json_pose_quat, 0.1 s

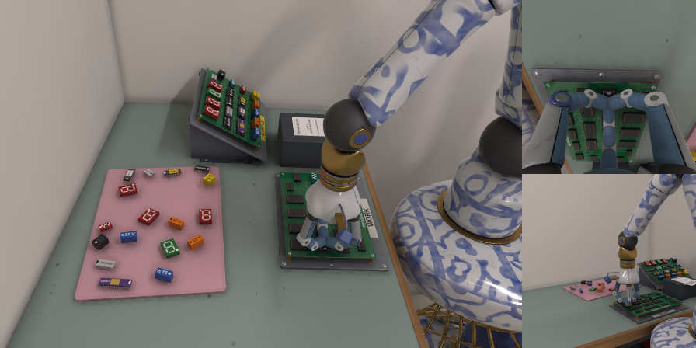R 381 94 26, 0 0 -100, 88 -47 0, 0, tips 0 -8 130, 6 3 129, -6 4 130. Base. Camera 524 604 594, -3 -78 -63, -100 0 6
{"arm": {"position": [0.381, 0.094, 0.026], "rotation": [0.000, -0.857, -0.516, 0.002], "gripper": 0.000, "thumb": [0.000, -0.008, 0.130], "index": [0.006, 0.003, 0.129], "middle": [-0.006, 0.004, 0.130]}, "base": [0.000, 0.000, 0.000]}

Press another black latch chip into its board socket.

{"arm": {"position": [0.381, 0.094, 0.011], "rotation": [0.001, -0.857, -0.516, 0.004], "thumb": [0.000, -0.007, 0.131], "index": [0.004, 0.003, 0.129], "middle": [-0.004, 0.003, 0.130]}}
